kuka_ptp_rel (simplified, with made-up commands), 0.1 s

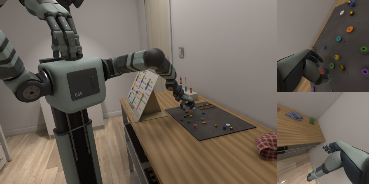R joints 158 27 53 78 75 -32 -44, 516 -221 467, 0 0 -100, 100 0 0, 81, tips 13 -10 103, 18 89 104, 3 90 105, -11 90 102. L joints 103 -3 -61 121 -31 29 39, 337 525 38, -11 7 -99, -55 -84 0, 15, tips 14 -20 90, 14 -59 91, 6 -36 62, -8 -34 55. Torso joints 730. Base. Camera 886 -377 482, -70 65 -28, 70 71 -9

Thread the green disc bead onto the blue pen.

L: PTP_REL {A1 -0.06, A2 0.11, A3 0.02, A4 -0.16, A5 0.03, A6 -0.03, A7 0.03}
